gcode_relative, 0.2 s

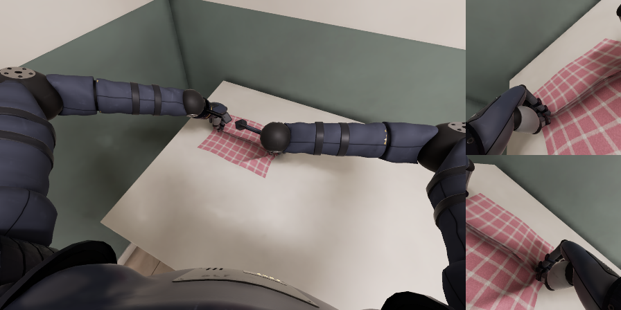R 522 -74 18, 2 -1 -100, 94 -34 2, 0, tips 15 37 125, 22 48 125, 6 48 125, -13 47 122, -27 49 109. L 600 128 18, 2 -1 -100, -94 35 -2, 0, tips 14 -38 125, 22 -52 126, 2 -50 125, -13 -47 122, -27 -49 110. Base. Head 8 56. Camera 121 10 553, 55 8 -83, 14 -99 0

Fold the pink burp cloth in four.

T1 G91 G1 X0.1 Y0.1 Z7.7 A0.1 B-0.2 C0.0 S0.0
T2 G91 G1 X-0.3 Y0.0 Z7.5 A0.0 B-0.2 C0.0 S0.0
